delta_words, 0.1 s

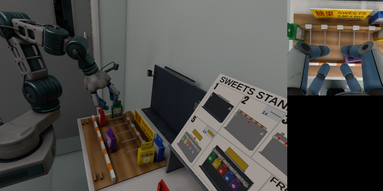R -131 348 641, 36 91 18, -26 29 -92, 40, tips 0 -29 157, 30 0 158, 0 30 158, -30 0 158. Base. Camera 1400, 3 43 90, 100 -7 0

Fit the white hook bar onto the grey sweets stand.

R left 8 down 21 open 1t500500500i500500500m500500500r500500500 B500500500
